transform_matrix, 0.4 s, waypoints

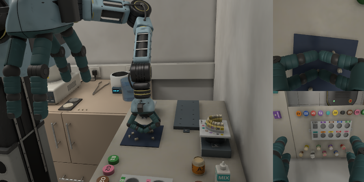R 341 -360 374, 0 0 -100, 0 100 0, 112, tips 19 -66 131, 19 66 131, -19 66 131, -19 -66 131. L 359 89 29, 2 -21 -98, -99 -11 0, 0, tips 19 6 109, 19 -8 109, -19 -8 109, -19 8 109. Base. Camera 541 -655 489, -24 90 -36, 97 23 -8
right matrix: -1.000 0.001 -0.002 0.341 0.001 1.000 0.003 -0.360 0.002 0.003 -1.000 0.374; gripper: 0.112; thumb: 0.019 -0.066 0.131; index: 0.019 0.066 0.131; middle: -0.019 0.066 0.131; ring: -0.019 -0.066 0.131
left matrix: 0.107 -0.994 0.025 0.359 -0.972 -0.109 -0.207 0.089 0.209 -0.002 -0.978 0.029; gripper: 0.000; thumb: 0.019 0.006 0.109; index: 0.019 -0.008 0.109; middle: -0.019 -0.008 0.109; ring: -0.019 0.008 0.109
base: 0.000 0.000 0.000

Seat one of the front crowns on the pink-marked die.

right matrix: -1.000 0.001 -0.001 0.341 0.001 1.000 0.001 -0.360 0.001 0.001 -1.000 0.375
left matrix: -0.003 -1.000 0.004 0.331 -0.978 0.002 -0.209 0.176 0.209 -0.005 -0.978 0.084; thumb: 0.019 0.006 0.108; index: 0.019 -0.008 0.108; middle: -0.019 -0.007 0.109
